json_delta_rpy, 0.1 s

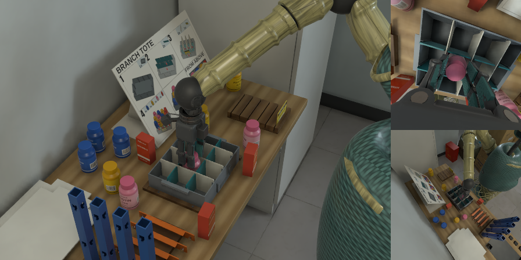R 509 319 103, 0 1 -100, 55 -84 0, 43. Base. Camera -461 813 1187, 66 -34 -67, -47 -88 -1

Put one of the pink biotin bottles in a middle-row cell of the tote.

{"arm": {"grip": 0.43}}
